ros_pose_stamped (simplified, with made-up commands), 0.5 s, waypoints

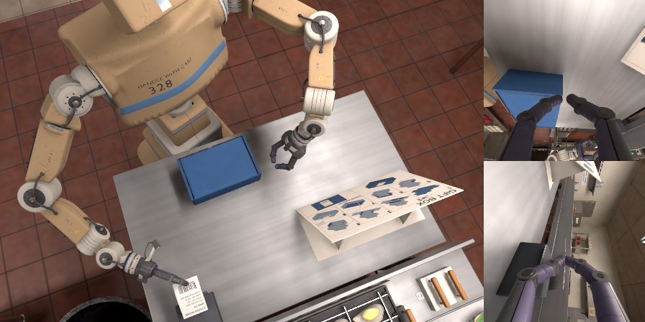R 573 -361 947, 85 51 -9, 8 5 100, 0, tips 0 -5 145, 0 6 146. L 463 103 952, -6 -45 -89, 99 -11 -1, 5, tips 0 11 146, 0 -10 147. Base. Camera 669 -234 2081, -24 21 -95, 63 77 1
right_pose: {position: {x: 0.5730, y: -0.3607, z: 0.9466}, orientation: {x: 0.363, y: 0.642, z: 0.587, w: 0.333}}
right_gripper: {position: 0.0000}
right_thumb: {thumb_x: 0.0000, thumb_y: -0.0050, thumb_z: 0.1449}
right_index: {index_x: 0.0000, index_y: 0.0058, index_z: 0.1456}
left_pose: {position: {x: 0.4629, y: 0.1026, z: 0.9524}, orientation: {x: 0.724, y: 0.649, z: -0.176, w: 0.150}}
left_gripper: {position: 0.0052}
left_thumb: {thumb_x: 0.0000, thumb_y: 0.0114, thumb_z: 0.1464}
left_index: {index_x: 0.0000, index_y: -0.0104, index_z: 0.1468}
base: {forward: 0.0000, left: 0.0000, turn_left: 0.000}

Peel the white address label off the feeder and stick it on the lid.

right_pose: {position: {x: 0.5395, y: -0.2917, z: 0.9962}, orientation: {x: 0.370, y: 0.648, z: 0.595, w: 0.298}}
right_thumb: {thumb_x: 0.0000, thumb_y: 0.0137, thumb_z: 0.1343}
right_index: {index_x: 0.0000, index_y: -0.0217, index_z: 0.1289}
left_pose: {position: {x: 0.4686, y: 0.0949, z: 0.9540}, orientation: {x: 0.732, y: 0.646, z: -0.163, w: 0.142}}
left_gripper: {position: 0.0049}
left_thumb: {thumb_x: 0.0000, thumb_y: 0.0121, thumb_z: 0.1458}
left_index: {index_x: 0.0000, index_y: -0.0098, index_z: 0.1466}
base: {forward: 0.0000, left: 0.0001, turn_left: 0.000}
